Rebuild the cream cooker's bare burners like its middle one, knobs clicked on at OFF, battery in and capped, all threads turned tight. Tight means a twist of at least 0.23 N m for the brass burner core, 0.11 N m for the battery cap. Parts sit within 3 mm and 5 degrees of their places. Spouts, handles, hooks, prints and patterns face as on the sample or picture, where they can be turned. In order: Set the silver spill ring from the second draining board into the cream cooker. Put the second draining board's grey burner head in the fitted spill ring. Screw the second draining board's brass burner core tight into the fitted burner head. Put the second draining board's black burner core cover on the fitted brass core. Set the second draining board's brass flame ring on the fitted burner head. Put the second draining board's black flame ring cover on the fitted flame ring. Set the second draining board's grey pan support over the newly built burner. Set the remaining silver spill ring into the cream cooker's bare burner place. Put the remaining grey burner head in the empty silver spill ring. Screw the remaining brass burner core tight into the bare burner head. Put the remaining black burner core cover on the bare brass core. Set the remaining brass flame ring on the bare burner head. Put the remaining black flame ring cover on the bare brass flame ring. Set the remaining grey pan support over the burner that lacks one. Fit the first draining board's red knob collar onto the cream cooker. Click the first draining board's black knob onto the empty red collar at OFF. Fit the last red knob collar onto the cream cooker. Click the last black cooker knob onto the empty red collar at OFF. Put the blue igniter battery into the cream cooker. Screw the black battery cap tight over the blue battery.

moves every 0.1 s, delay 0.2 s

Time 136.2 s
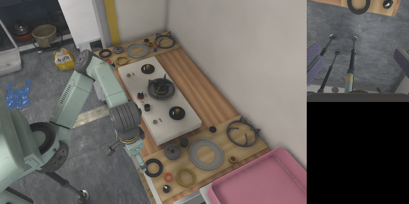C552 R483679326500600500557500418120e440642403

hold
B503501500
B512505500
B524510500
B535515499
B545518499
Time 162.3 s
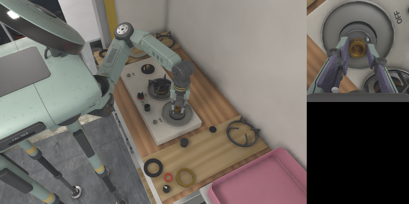C552 R530713404500600500401500511031e468656470

R500500500
R500499500
hold
hold
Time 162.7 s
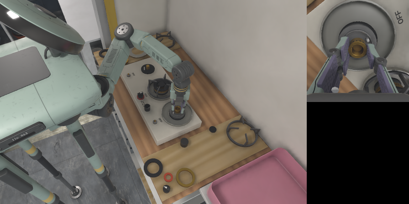C552 R530713404500600500401500511031e468656470

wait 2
R500499500500523500500
R500499500500546500500
R500499500500556500500
R500499500500556500500e508523503
R500499500500556500500
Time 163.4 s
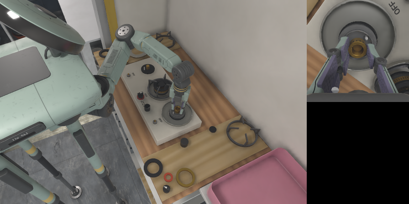C552 R530713404500600500414500551031e470661471

R500499500500555500500e502504500
R500499500500556500500
R499499500500556500500e499498500
R499499500500556500500e498496500
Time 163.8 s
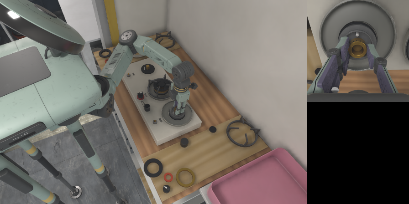C552 R530713404500600500479500598031e472666471

R499499500500553500500
R499499500500541500500e499499500
R499499500500526500500e497491499
R499499500500520500500
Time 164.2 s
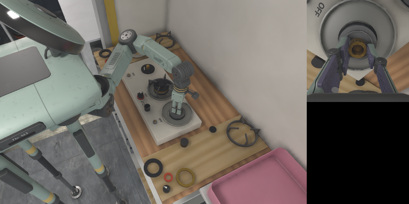C552 R531713404500600500559500581031e472666471

R499499500500519500500
R499499500500519500500
R499499500500521500500
R499499500500533500500e500498499
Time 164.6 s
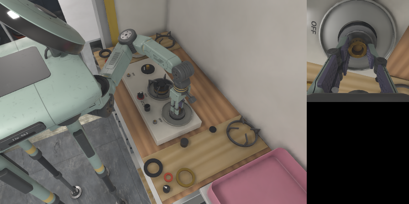C552 R531713404500600500577500563031e472666471

R499499500500547500500e499495499
R499499500500554500500e500501500
R499499500500556500500e499496499
R499499500500556500500
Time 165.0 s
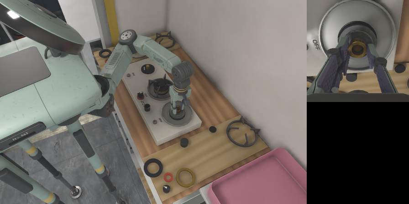C552 R531713404500600500599500513031e472666471

R499499500500557500500e498496500
R499499500500556500500
R499499500500557500500e502502499
R499499500500556500500e500498499
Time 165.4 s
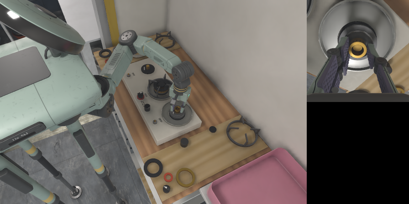C552 R531713404500600500577500436031e471666471

R499499500500557500500
R499499500500557500500e498496500
R499499501500555500500
R500499500500556500500e503509501
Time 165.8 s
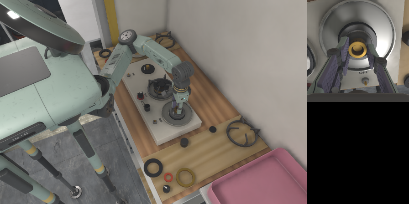C552 R530713404500600500505500400031e472666471

R500499500500553500500
R500499500500533500500
R500499500500513500500
hold
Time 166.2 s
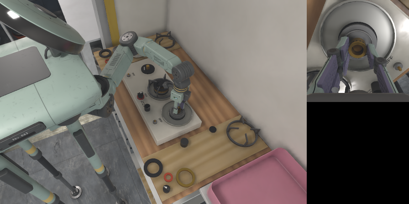C552 R530713404500600500433500426031e473670472

hold
R500499500500500500510
hold
hold
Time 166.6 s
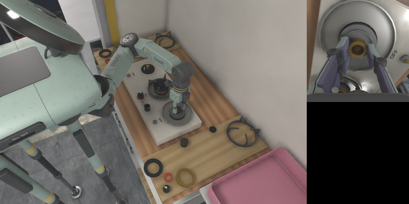C552 R530713404500600500431500428031e473671472

hold
R500500500500495500500
R500500500500475500500
R500500500500453500500
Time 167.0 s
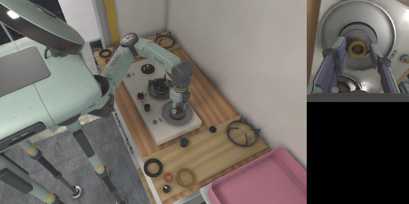C552 R530713404500600500433500426041e473670472

R500500500500442500500
R500500500500438500500
R500500500500439500500e492475496
R500500500500439500500
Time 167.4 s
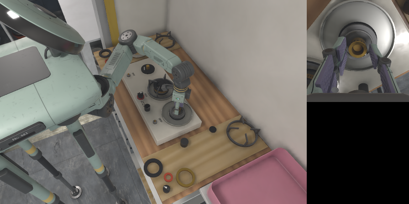C552 R531713404500600500504500400041e471663471

R500500500500439500500
R500500500500440500500e496486497
R500500501500438500500e497493499
R500500500499440500500e498500501
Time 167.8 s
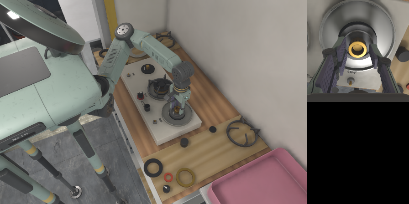C552 R530713404500600501581500442041e468653469

R500500500500440500500e498499501
R500500500500439500500e501504501
R500500500500439500500e499499500
R500500500500440500500e500501500
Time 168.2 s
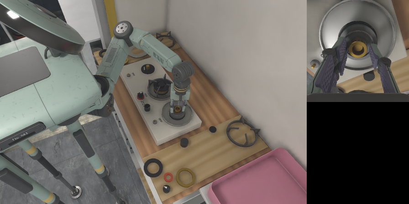C552 R530713404500600500599500516041e468653469

R500499500501440500500e499496499
R500500500500439500500e500501500
R500500500500439500500e499499500
R500500500500439500500e501503501
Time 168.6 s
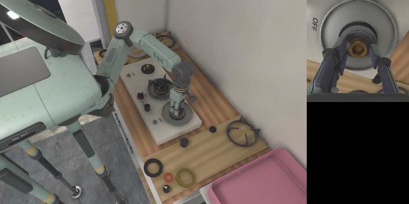C552 R531713404500600500550500587041e467653469

R500500500500439500500e500498499
R500500500500440500500e500501500
R500500500500439500500e501502500
R500500500500439500500e501501500
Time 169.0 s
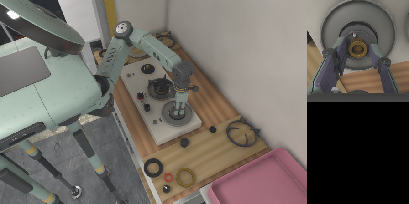C552 R531713404500600500462500593041e467653469

R500500500500439500500e501499499
R500500500500439500500e500499499
R500500500500439500500
R500500500500444500500e495481494
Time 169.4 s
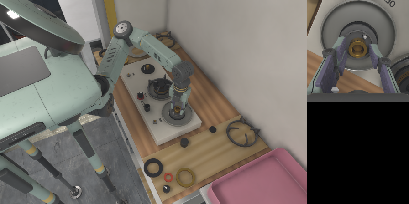C552 R531713404500600500404500528041e467653469

R500500500500465500500
R500500500500486500500
hold
hold
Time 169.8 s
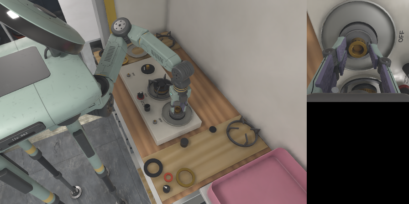C552 R531713404500600500407500464041e466647467

R500500500500500500483
R500500500
hold
hold
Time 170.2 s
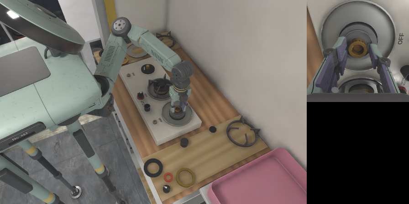C552 R530713404500600500407500463032e466647467

hold
hold
R500500500500504500500
R500500500500523500500
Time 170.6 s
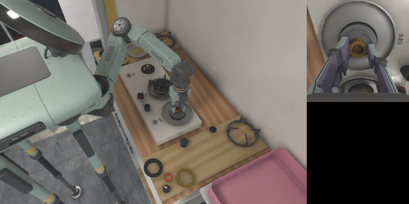C552 R530713404500600500407500463031e466647467

R500500500500544500500
R500500500500554500500e508526507
R500500500500556500500
R500500500500556500500
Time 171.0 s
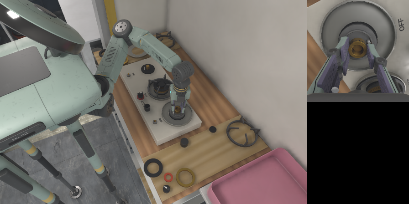C552 R530713404500600500403500526031e468654469

R500500500500557500500
R500500500500556500500
R500500500500553500500e507520502
R500500500500541500500
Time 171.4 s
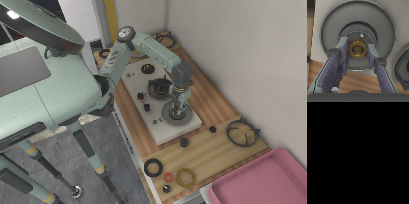C552 R530713404500600500453500588031e471663471

R500500500500528500500
R500500500500520500500e499498500
R500500500500519500500e497490499
R500500500500519500500
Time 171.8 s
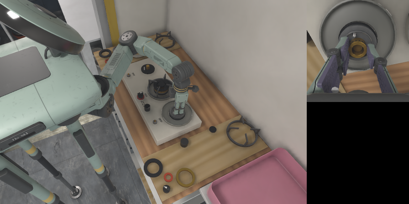C552 R530713404500600500493500600031e472667471

R500500500500521500500
R500500500500534500500e502505500
R500500500500547500500e499498500
R500500500500555500500
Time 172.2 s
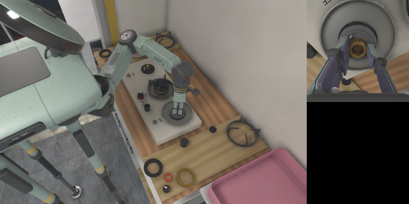C552 R530713404500600500536500593031e472666471

R500500500500555500500e499495499
R500500500500556500500
R500500500500556500500e502504500
R500500500500556500500e499498500
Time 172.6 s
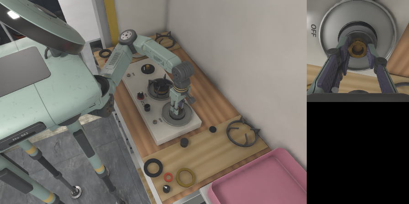C552 R531713404500600500588500547031e472666471

R500500500500557500500
R500500500500557500500e499495499
R500500500500555500500
R500500500500556500500e502504500
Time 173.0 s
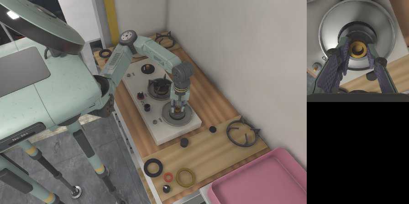C552 R531713404500600500594500466031e472666471

R500500500500557500500e499498500
R500500500500555500500
R500500500500557500500e499498500
R500500500500556500500e499498500
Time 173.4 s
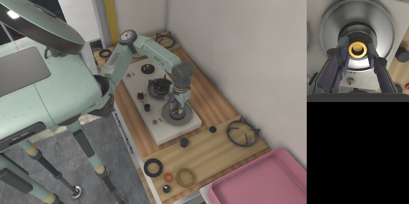C552 R531713404500600500539500408031e472667471

R500500500500556500500
R500500500500557500500
R500500500500553500500
R500500500500532500500
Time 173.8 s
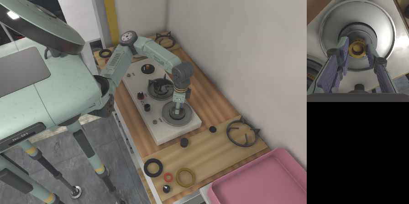C552 R530714404500600500458500409031e473670471

R500500500500512500500
hold
hold
R500500500500500500510
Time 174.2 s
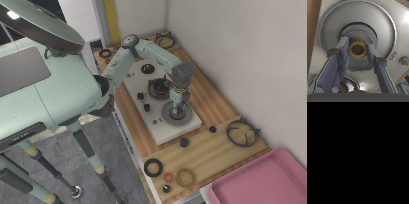C552 R530714404500600500434500425031e474673471

hold
hold
hold
R500500500500496500500
R500500500500475500500
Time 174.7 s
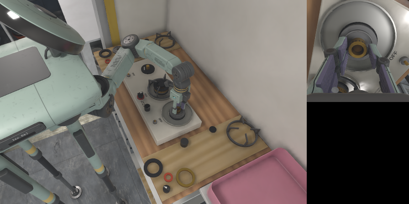C552 R530714404500600500434500425041e474673471

R500500500500452500500
R500500500500442500500
R500500500500440500500
R500500500500439500500
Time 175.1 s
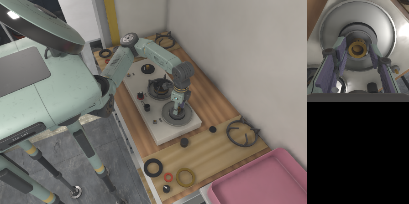C552 R531714404500600500475500403041e472667471

R500499500500439500500
R500499500500440500500e491474496
R500500500500439500500
R500500500500440500500e494484497
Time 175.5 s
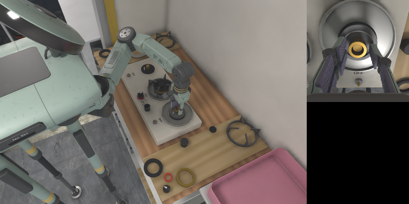C552 R530713404500600500560500420041e469657470

R500500500500440499500e497494499
R500500500500439499500e499499500
R500500501500440500500e499499500
R500500501500440500500e501504501
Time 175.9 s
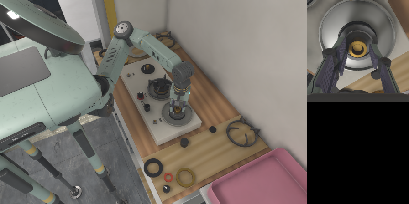C552 R530713404500600500600500497041e468653469

R500500500500439500500e500500500
R500500499500439500500e500501501
R500500500500439500500e499497499
R500500500500439500500e500501500
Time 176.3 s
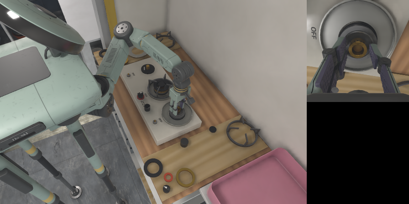C552 R530713404500600500565500576041e468653469

R500500500500439500500e499498500
R500500500500439500500e501503501
R500500500500439500500e499498500
R500500500500440500500e501502500
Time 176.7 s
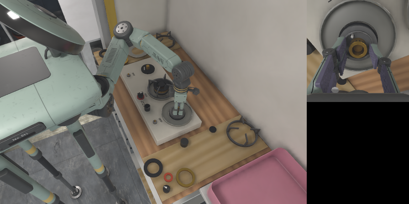C552 R531713404500600500480500598041e468653469

R500500500500439500500e499496499
R500500500500439500500e500501500
R500500500500438500500e499495498
R500500500500440500500
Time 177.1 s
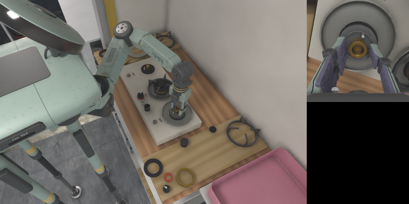C552 R531713404500600500411500545041e467652469

R500500500500443500500e498491497
R500500500500465500500e502505501
R500500500500487500500
hold
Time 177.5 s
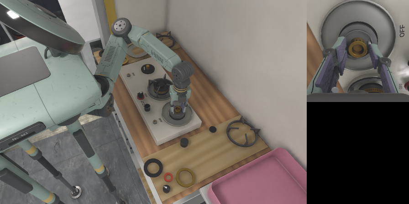C552 R530713404500600500407500464041e467650468

hold
R500500500500500500482
hold
hold
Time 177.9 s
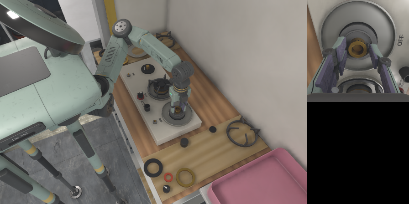C552 R530713404500600500408500460041e467650468

hold
hold
hold
hold
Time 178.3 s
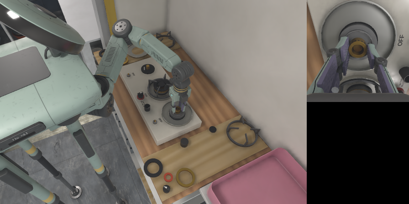C552 R531713404500600500408500460032e467650468

hold
R500500500500504500500
R500500500500524500500
R500500500500544500500e506521506
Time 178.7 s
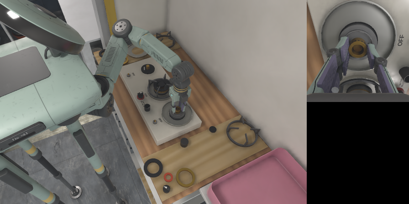C552 R531713404500600500408500462032e467650468

R500500500500555500500
R500500500500557500500
R500500500500556500500
R500500500500556500500e507522503
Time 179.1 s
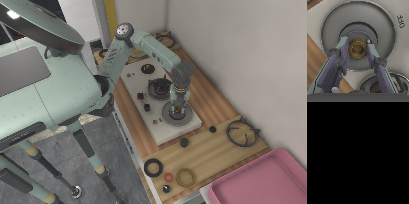C552 R530713404500600500403500524032e469659470

R500500500500556500500
R500500500500557500500e503510501
R500500500500556500500e501502500
R500500500500556500500e502502499
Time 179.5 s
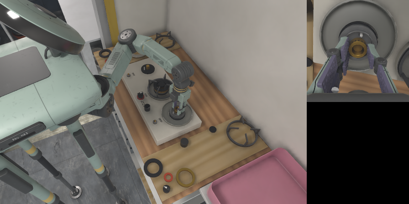C552 R530713404500600500462500592031e472666471

R500500500500556500500e500497499
R500500500500558500500
R500500500500557500500e500500500
R500500500500556500500e500497499
